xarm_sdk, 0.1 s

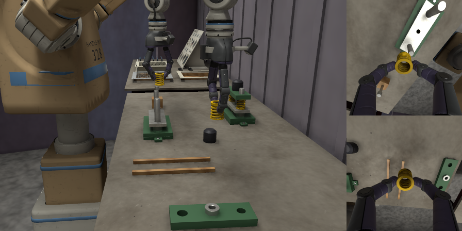R 392 -315 170, 0 -1 -100, 6 -100 1, 25, tips 0 -19 145, 0 22 146. L 286 71 170, 1 1 -100, -87 -50 -1, 25, tips 0 21 146, 0 -21 146. Base. Camera 214 -995 360, 11 95 -30, 99 -11 0
right.set_servo_cartesian([392.0, -315.2, 170.5, 179.5, -0.3, 3.2])
right.set_gripper_position(166)
right.move_thumb(0.0, -19.0, 145.5)
right.move_index(0.0, 22.3, 145.9)
left.set_servo_cartesian([286.4, 71.0, 170.2, -179.5, 0.1, -60.0])
left.set_gripper_position(168)
left.move_thumb(0.0, 20.6, 145.5)
left.move_index(0.0, -20.9, 145.9)
base.move(0.0, 0.0, 0.0)

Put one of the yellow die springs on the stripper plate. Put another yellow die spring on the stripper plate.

right.set_servo_cartesian([384.2, -305.6, 175.0, 179.8, 0.2, 4.4])
right.set_gripper_position(66)
right.move_thumb(0.0, -5.0, 140.1)
right.move_index(0.0, 0.3, 137.6)
left.set_servo_cartesian([276.6, 59.8, 164.8, -179.8, 0.0, -60.0])
left.set_gripper_position(68)
left.move_thumb(0.0, 7.4, 141.3)
left.move_index(0.0, 0.5, 138.0)
